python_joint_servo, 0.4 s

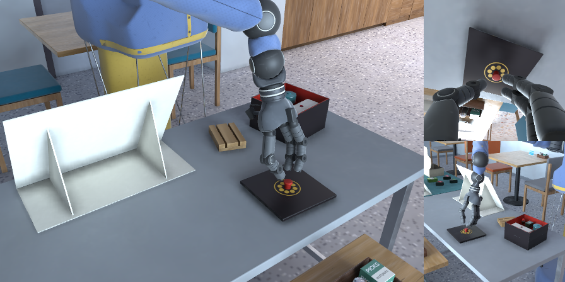R joints 107 39 -123 97 -57 -5 55, 897 -277 74, 32 0 -95, -3 100 -1, 30, tips 0 -27 176, 15 25 178, -15 26 178. Torso joints 633. Camera 1361 -988 653, -61 60 -52, 70 71 0
arm.servo_j([1.875, 0.685, -2.139, 1.693, -0.997, -0.087, 0.952])
arm.gripper.move(0.030)
arm.move_thumb(0.000, -0.027, 0.176)
arm.move_index(0.015, 0.025, 0.178)
arm.move_middle(-0.015, 0.026, 0.178)
torso.move(0.633)

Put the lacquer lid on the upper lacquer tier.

arm.servo_j([1.833, 0.656, -2.149, 1.619, -0.988, -0.021, 0.922])
arm.move_index(0.015, 0.026, 0.178)
torso.move(0.634)
